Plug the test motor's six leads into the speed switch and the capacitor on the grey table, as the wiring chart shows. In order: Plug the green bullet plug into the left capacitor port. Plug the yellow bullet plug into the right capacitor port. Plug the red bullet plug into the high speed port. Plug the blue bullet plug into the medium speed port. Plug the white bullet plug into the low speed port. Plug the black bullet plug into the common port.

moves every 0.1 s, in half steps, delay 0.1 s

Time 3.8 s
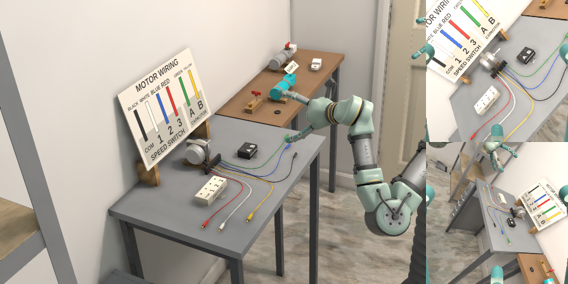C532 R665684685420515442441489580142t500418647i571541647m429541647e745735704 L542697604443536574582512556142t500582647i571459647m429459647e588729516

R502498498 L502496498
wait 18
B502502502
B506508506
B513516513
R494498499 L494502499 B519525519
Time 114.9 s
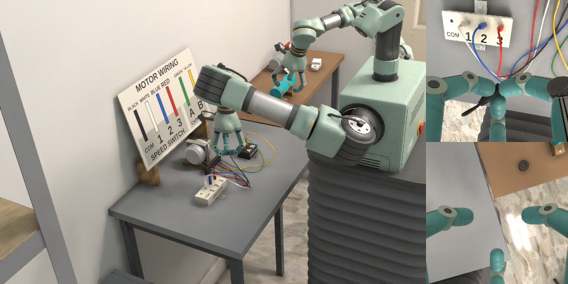C532 R548724709477594525596517523060t500463639i533519640m467519639e628663718 L486738616496598483490517598007t500511632i511495632m489495632e486649561

L407510437444476483500e502564563
L408516439446478484500e500588567
L421536445454480485500e500606567
L438556456461484488500e504618563
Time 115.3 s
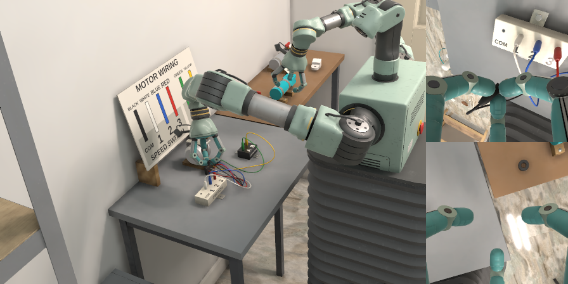C532 R548724709477594525596517523060t500463639i533519640m467519639e628663718 L471740605510588453480548586007t500511632i511495632m489495632e486657570

L462574470475490492500e503618543
L482576483t500499500i496503497m505502496e501604531
L495570491e500584512
L501556494e503562509
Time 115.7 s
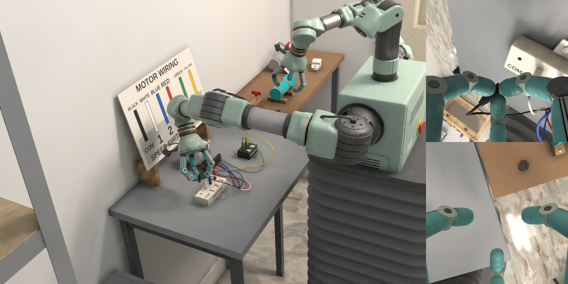C532 R548724709477594525596517523060t500463639i533519640m467519639e628663718 L464751601518580442478560577007t500512633i511495632m489495632e486675577

L503534494500500502500
Lt500498499
hold
hold
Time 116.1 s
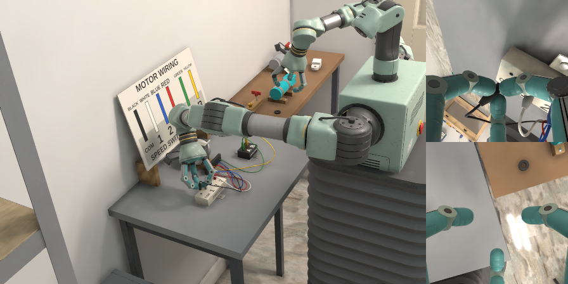C532 R548724709477594525596517523060t500463639i533519640m467519639e628663718 L464757601517580442478561576007t500512633i511496632m489495632e486682578

hold
L500506498
L500514498
L505516497
L507512493
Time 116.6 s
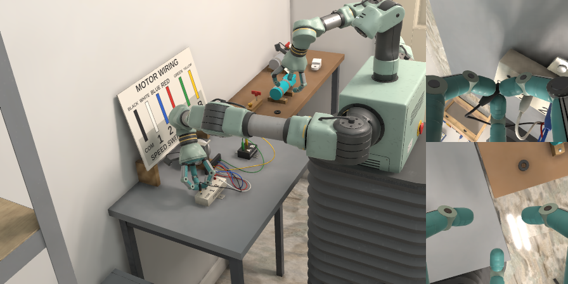C532 R548724709477594525596517523060t500463639i533519640m467519639e628663718 L464759601517580442478561576007t500512633i511496632m489495632e486683578

L507506491
L505504493
L505502495
L505504495502500500500
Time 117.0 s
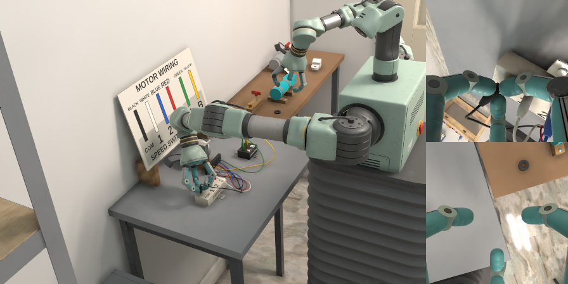C532 R548724709477594525596517523060t500463639i533519640m467519639e628663718 L465760601517580442477560577007t500511633i511496632m489495631e486684578

L505504495510500502500
L503502496519500505500
L503502496525500506500
L502500498529500509500i495501497m504503498
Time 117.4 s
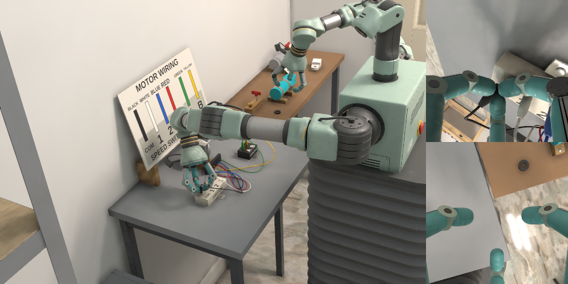C532 R548724709477594525596517523060t500463639i533519640m467519639e628663718 L465761601515584447476555580007t500510632i511496632m490495631e484683574

L500500500531500509500
L500498502531500509500
L497498504533500509500t500499499i496501498m504501498
L500498502531500509500
